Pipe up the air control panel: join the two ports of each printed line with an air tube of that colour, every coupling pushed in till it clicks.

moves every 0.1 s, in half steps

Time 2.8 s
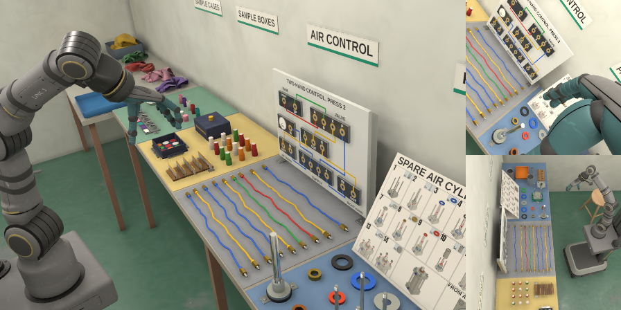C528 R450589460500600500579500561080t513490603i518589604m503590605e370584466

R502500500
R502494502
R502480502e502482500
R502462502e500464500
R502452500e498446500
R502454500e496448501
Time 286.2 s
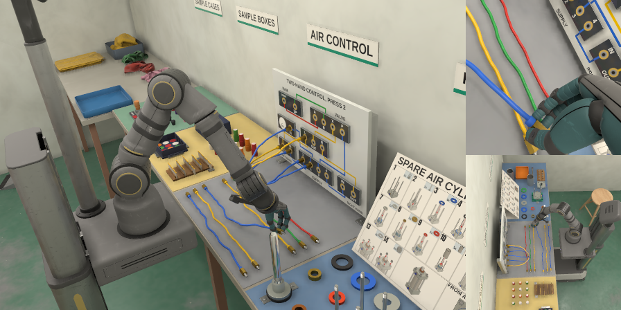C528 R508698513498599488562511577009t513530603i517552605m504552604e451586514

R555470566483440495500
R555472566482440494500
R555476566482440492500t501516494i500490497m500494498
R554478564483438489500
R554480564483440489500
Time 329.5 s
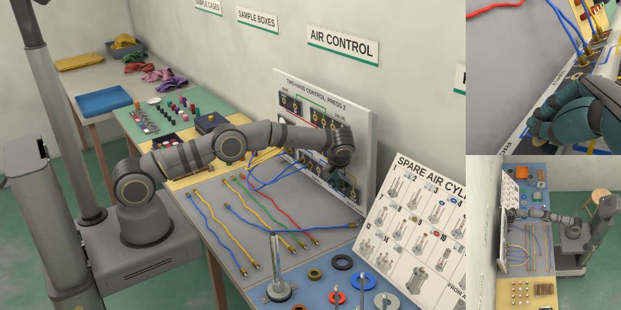C528 R557694551532595497456517588000t511539603i519541605m504544605e481628516

R475490487t503507497i498495498m500499499
R447478472t502493500i499506500m500506499
R412466451502506508500t501483501i502517502m500512500
R388462436503512516500t501483501i502517501m500512501
R377462422506520527500i500512501
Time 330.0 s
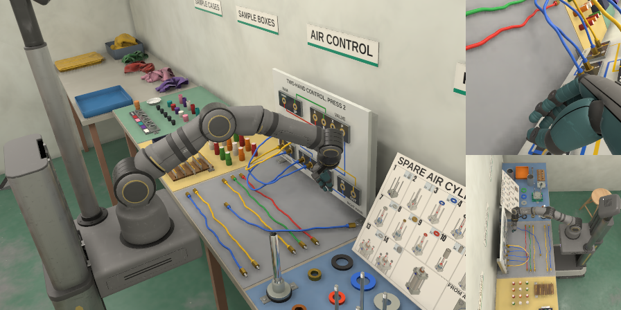C528 R546690545530595497458516589012t512528604i520553606m503553605e474610515

R377468411508528537500i499505499
R389480401509534543500t501498500i498500499m500501500
R412498392509540545500
R474528414507542535500i499500500e516510458
R542554446505542522500
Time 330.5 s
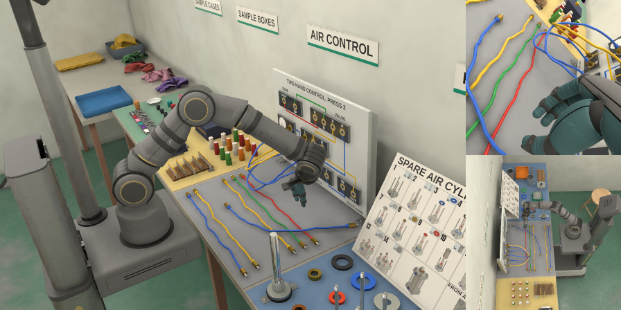C528 R526686527507600499474503597022t512522604i518556605m503557606e467597507

R596570490502536510500
R617568520500532502500
R609556534500526500500
R591542534500520498500
R560526524
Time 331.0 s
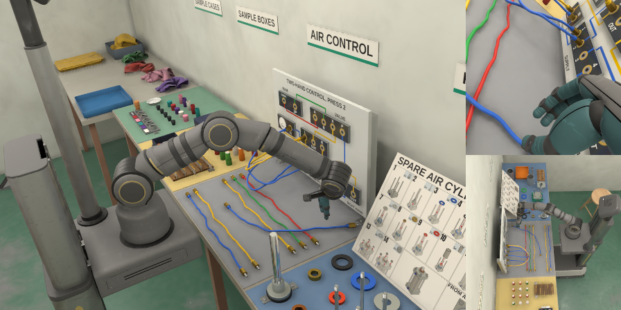C528 R545699527499600500499500600022t512522604i518557605m503557606e479616507

R532514514502506498500
R511504506
hold
hold
R506516499
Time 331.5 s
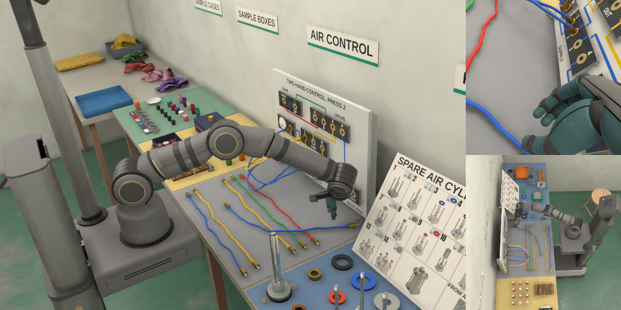C528 R549701529500600500502500600022t512522604i518557605m503557606e481621507

R510536500
R512552499498502500500
R512556499
R508554498
R504548499
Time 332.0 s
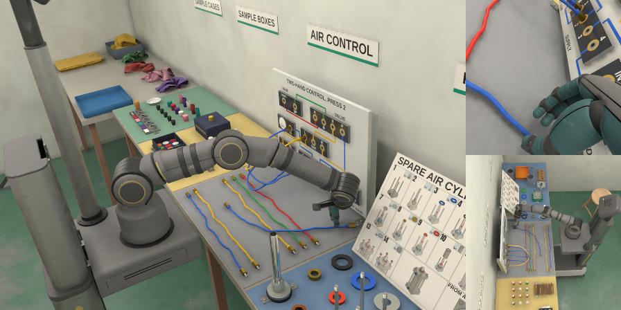C528 R550709529500600500502500600022t512522604i518557605m503557606e483629506

R502532500
hold
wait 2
Rt500502500i500497500m500497500
Rt500505500i500495500m500495500
hold
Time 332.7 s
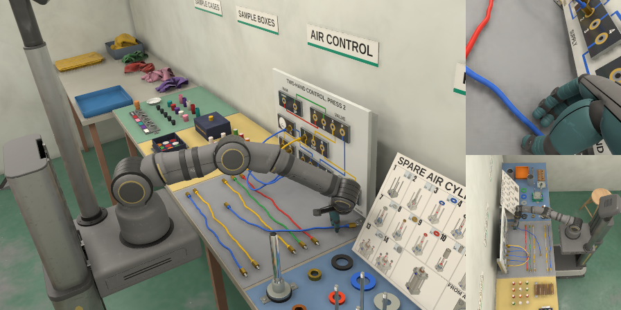C528 R551713529500600500502500600019t512523604i518555606m503554605e483632506

Ri500494500m500495500
Rt500504500i500494500m500495500
R499508496t500504500i500493499
Ri500493499
Rt501500500i500494499
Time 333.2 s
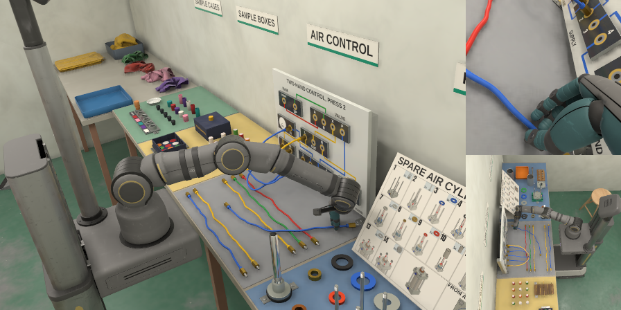C528 R551713530500600501502499600009t513529604i518553606m504548605e483632506

Rt501506498i499490497m500497499
Rt501512496i499486495m500495498
Rt501515494i499484494m500494497
Rt501513495
hold
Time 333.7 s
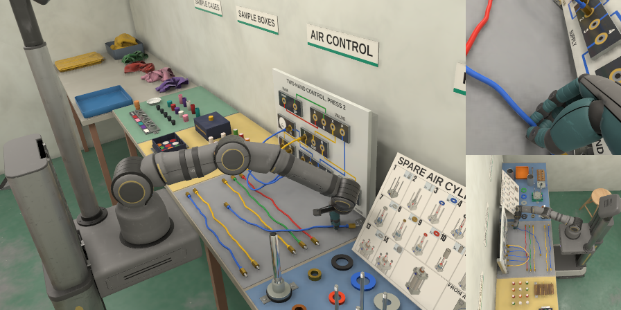C528 R551713530500600500502500600002t513532603i518548605m503546605e483632506

hold
hold
hold
R494488491
R485470487498498500500
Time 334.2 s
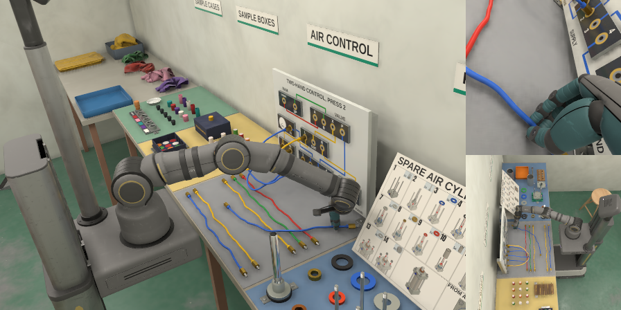C528 R550713529500600500503500600002t513532603i518548605m503547605e483632506

R475450487
R463440491
R450452496
R439468503e470420502
R430486507
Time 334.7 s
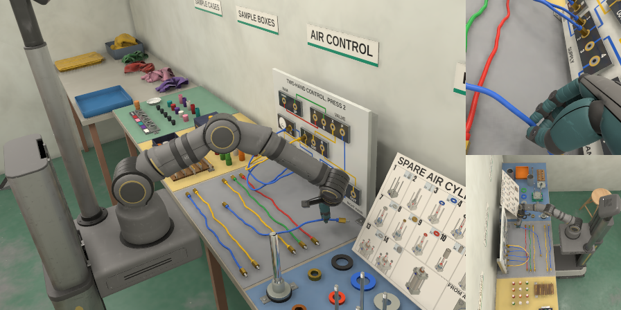C528 R542704528500600500502500600002t513532603i518548605m503547605e479617507

R428500509
R442522508
R460544506
R480556504
R492556502
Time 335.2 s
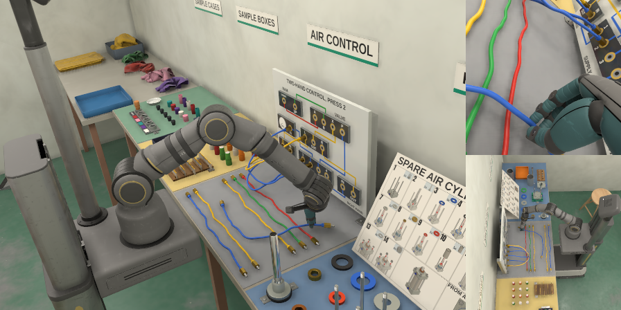C528 R532710529500600499502501600002t513532603i518548605m503547605e476611507

R498540500
hold
hold
hold
R502500500
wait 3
R500500500
hold
hold
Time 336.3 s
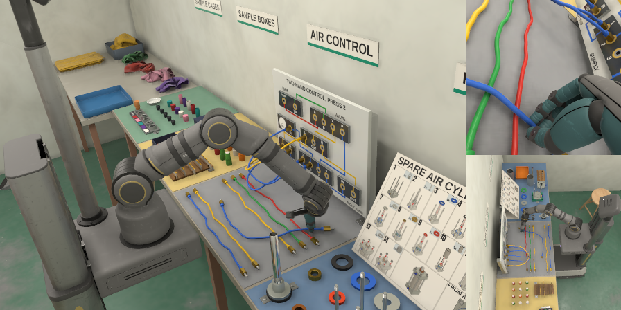C528 R532713529500600499502501600002t513532603i518547605m503547605e478613508

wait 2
Rt501510496i499492497m500496498
Rt500502499i499499499m500502500
Rt500493501i500507500m500508500
Rt500490501i500509500m500510500
Rt500489501i500510500
Rt500493501
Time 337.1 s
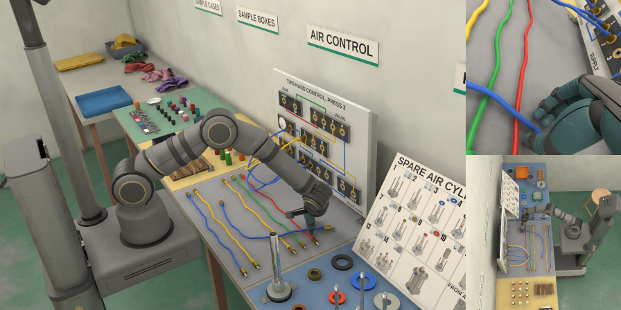C528 R532713529500600499502501600020t513523604i518556605m503556605e478613508

Ri500505501
Rt500498501
Rt500498500i500500501
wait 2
Rt500501500i500499500
R500494498
R500482498
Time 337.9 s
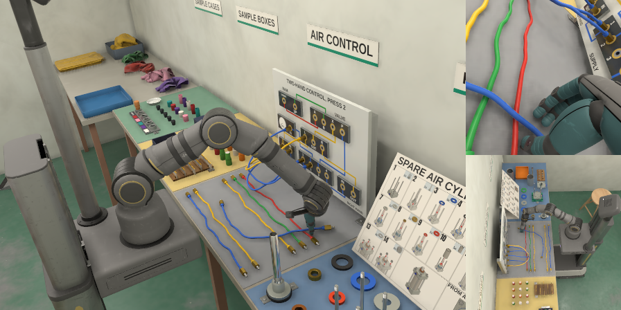C528 R532713529500600499502501600023t513521605i518557606m503557605e478613508

R502464498t500501500
R500444500
R500434500
R500432500
R500448500
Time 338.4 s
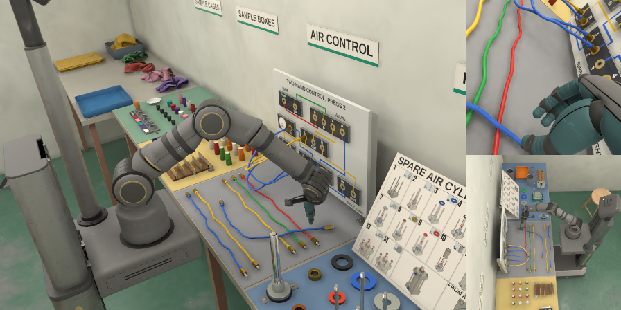C528 R532702529500600499502501600022t513522605i518557606m503557605e474607508

R500468500
hold
hold
hold
R506498499500498500500
R528488498500492500500
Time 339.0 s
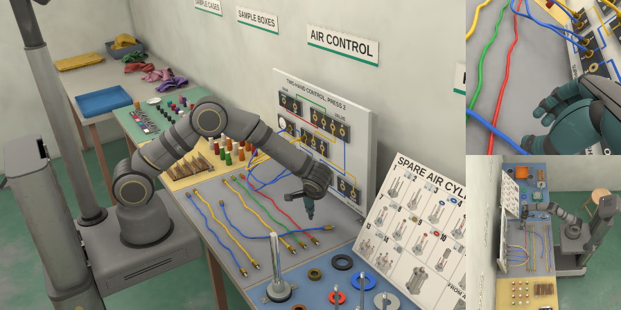C528 R532699529500600499501501600022t513522605i518557606m503557605e473605508

R553482497502486500500
R565500499502482500500
R559528498502484500500
R538534498500488500500
R520524500
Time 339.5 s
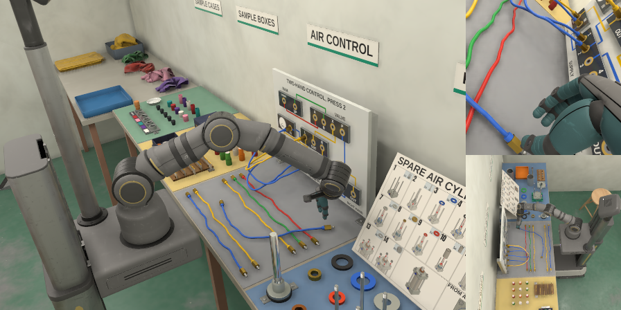C528 R542700529500600500492500600022t513522605i518557606m503557605e479617507

hold
hold
hold
R500516502490502502500
R500534502480504504500
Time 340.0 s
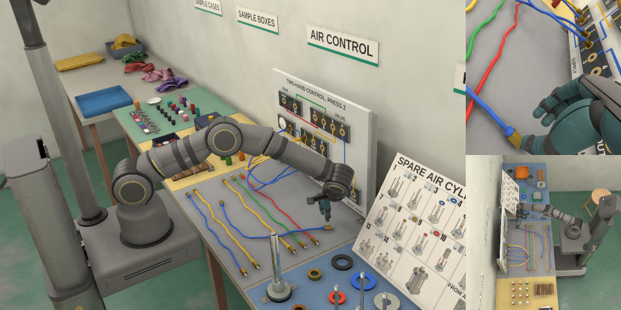C528 R544703529500600498491502600022t513522605i518557606m503557605e480619508

R500552502477504507500
R500560500481504506500
R500554498488502502500
R499544496
hold
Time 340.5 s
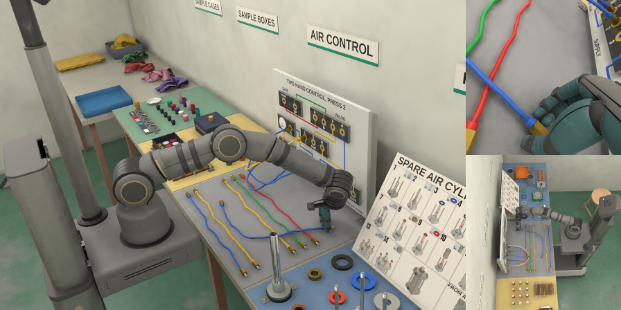C528 R543713529497599488492512599022t513522605i518556605m503557605e481626511

R500512498
hold
hold
Rt500503500i500498500m500498501
R501510496t500505500i500496500m500496501
Ri500496500
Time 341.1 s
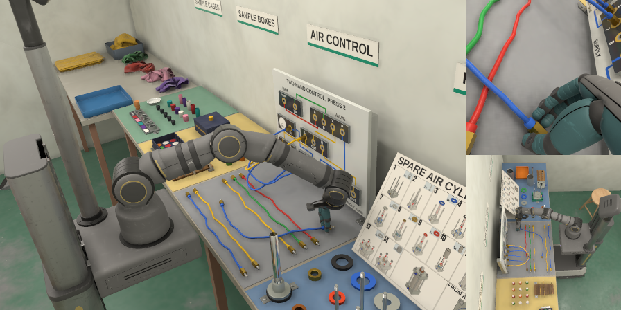C528 R543713529497599488492512599017t513525605i518554605m503555605e482626511

Rt500505500i500496500m500495500
Rt500505500i500495500m500495500
Rt500501500i500498500m501500500
Rt500508497i500494498m501499499
Rt501514495i499489496m501496498
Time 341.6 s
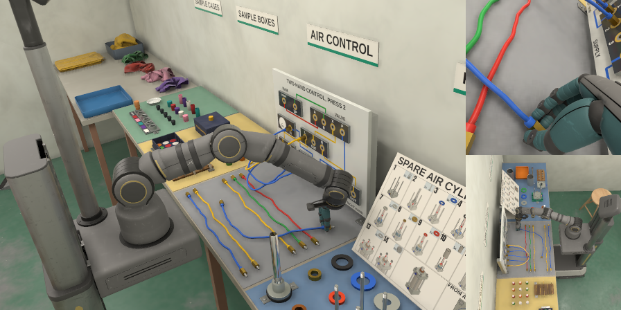C528 R543713529497599488492512599013t513528605i518554606m504553605e482626511

Rt501518493i499486495m500494497
Rt501515494i499488496
Ri499488496m500494498
hold
hold
R501486494i500488496m500494498
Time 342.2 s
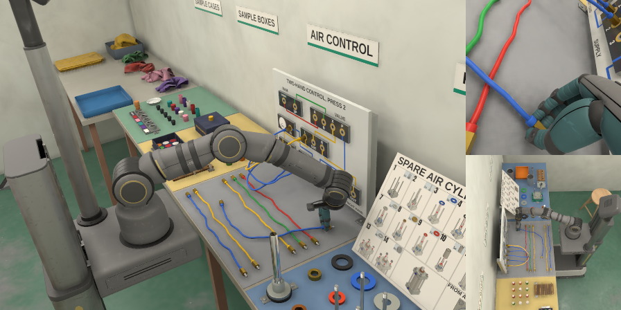C528 R543713529497599488492512599009t513530604i517552605m504552605e482626511

R499462496498498498500
R492432512498488492500
R481414528498476482500e466414515
R473412545501466473500
R468420552501460467500
